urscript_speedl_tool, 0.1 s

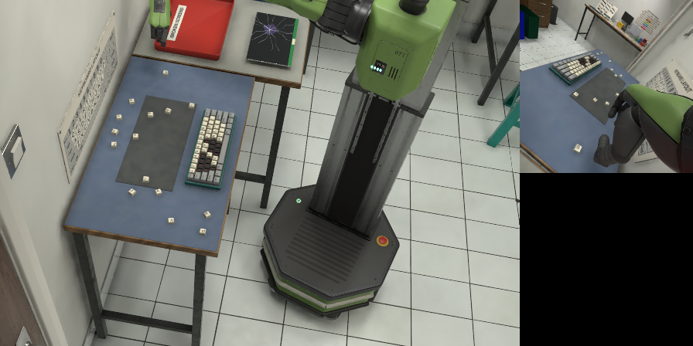R -164 1370 1572, 2 100 -2, 0 -2 -100, 21, tips 17 22 106, 17 72 107, 7 44 74, -10 40 66. Base. Camera 1517, 8 79 61, 99 -10 0

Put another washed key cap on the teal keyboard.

speedl(in_tool([-0.002, -0.006, 0.107, 0.00, 0.00, 0.00]), a=5)
rq_move(201)
set_thumb([0.000, 0.000, 0.000])
set_index([0.000, 0.000, 0.000])
set_middle([0.000, 0.000, 0.000])
set_ring([0.000, 0.000, 0.000])
set_base([0.000, 0.000, 0.00])
